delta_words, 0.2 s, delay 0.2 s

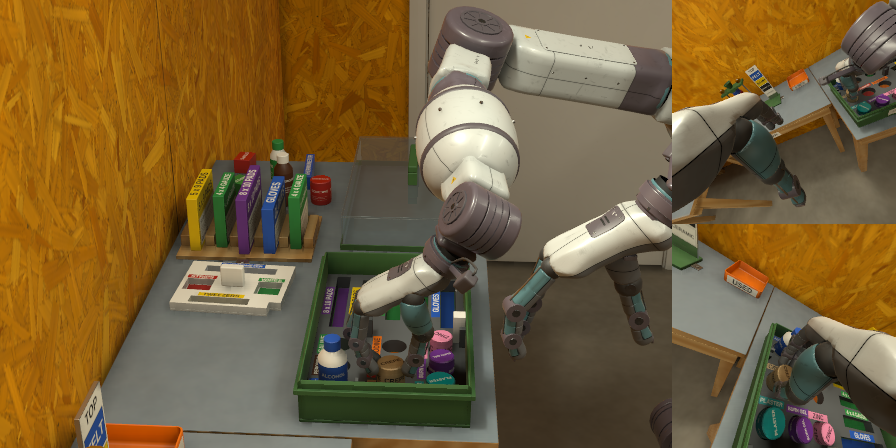R 57 833 1261, 1 100 0, -96 1 27, 30, tips 21 32 153, 30 82 154, 6 84 155. L 256 640 1019, 0 100 0, 100 0 5, 119, tips 21 14 152, 30 -130 154, 6 -130 154. Base. Camera 913, -1 44 90, 100 2 0

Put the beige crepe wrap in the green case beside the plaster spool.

R down 14 close 15t501510498i500494498m500496499 L right 0 B500500500
